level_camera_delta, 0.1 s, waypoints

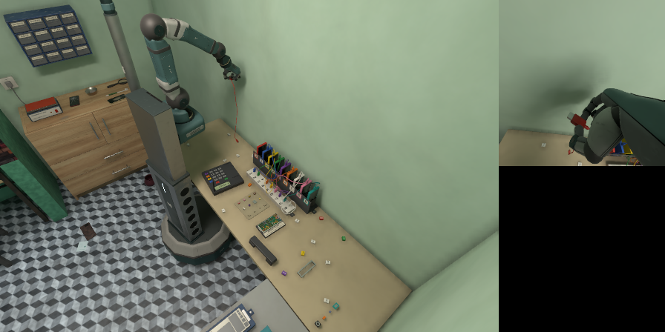R -99 770 1415, -27 93 24, 95 21 24, 3, tips 19 34 106, 19 59 107, 6 45 63. Base. Camera 1249, 1 73 69, 100 -1 0

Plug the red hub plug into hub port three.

R500500499499501500497t501510496i501491495m500501499 B500500500
